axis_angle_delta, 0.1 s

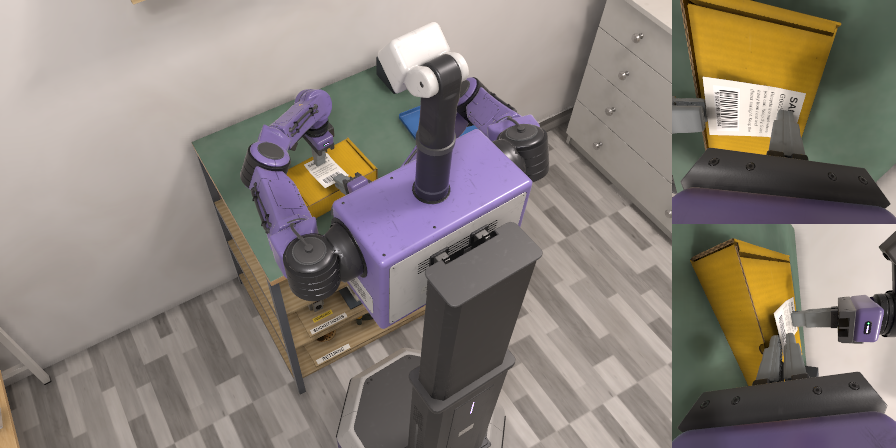R 466 -33 88, 93 3 -37, 37 2 93, 9. L 571 -28 79, 1 0 -100, 100 4 1, 0. Base. Camera -555 497 1475, 53 -26 -81, -51 -86 -6

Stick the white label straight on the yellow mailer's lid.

right position: -0.7 -2.6 1.9; rotation: 0.00 1.00 0.00 7.0; gripper: 3.0
left position: 0.0 0.0 -0.9; rotation: 0.09 0.99 0.12 0.5
base: 0.0 0.0 0.0
